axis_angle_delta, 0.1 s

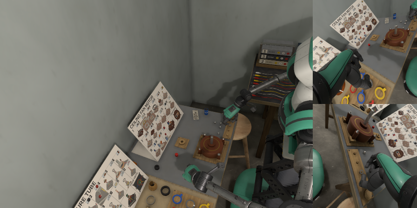R 336 -197 28, -1 0 -100, 71 71 -1, 12, tips 18 28 106, 18 66 107, 6 43 74, -10 40 66, -21 39 59. L 400 319 188, -11 -14 -98, -82 58 1, 31, tips 16 -15 107, 16 -78 108, 6 -44 75, -10 -40 66, -22 -39 59. Base. Camera 238 836 1235, 37 -62 -70, -91 -39 -13

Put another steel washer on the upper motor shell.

right position: 0.0 0.3 -1.5; rotation: -0.32 -0.74 -0.59 0.1; gripper: 0.9; thumb: 0.0 0.1 0.0; index: 0.0 -0.2 0.0; middle: 0.0 0.0 0.1; ring: -0.1 0.0 0.0; little: 0.0 0.0 0.1
left position: 0.0 0.0 0.0; gripper: 3.1; thumb: 0.0 0.0 0.1; index: 0.0 0.0 0.1; middle: -0.1 0.0 0.0; ring: 0.0 0.0 0.0; little: 0.0 0.0 0.0
base: 0.0 0.0 0.0
